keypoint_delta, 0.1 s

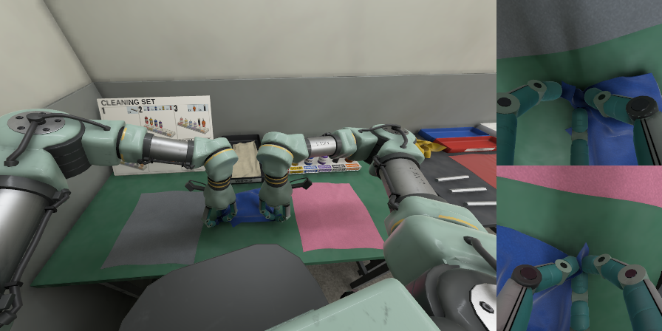R 85 472 274, 9 99 -11, -37 -7 -93, 3, tips 0 -8 147, 9 5 146, -8 5 147. L -92 490 279, -9 99 -11, -32 7 94, 24, tips 0 15 146, 25 -14 147, -14 -8 147. Base. Head -17 43. Camera 507, 0 68 73, 100 0 0

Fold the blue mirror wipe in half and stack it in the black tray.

R500500500498500497501501505t500504498i495497498m504497498 L498504501500499495497500504t500504501i500500500m503504496 B500500500 E500500
